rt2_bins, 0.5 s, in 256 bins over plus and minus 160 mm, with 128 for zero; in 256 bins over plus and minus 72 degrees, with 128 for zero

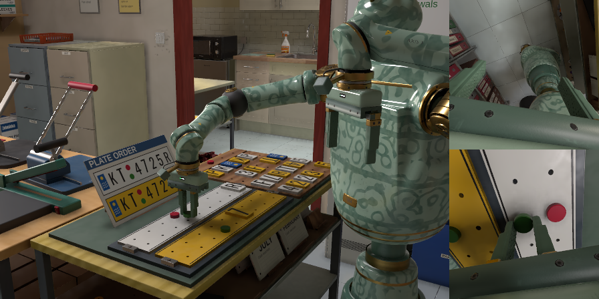R 535 -227 59, 0 1 -100, 56 -83 -1, 26. L 365 266 357, 0 0 -100, 0 -100 0, 110. Base. Camera 946 1026 629, -37 -89 -28, -92 39 -1

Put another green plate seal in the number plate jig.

0 128 127 124 128 128 128 217 128 128 128 128 128 128 0 128 128 128
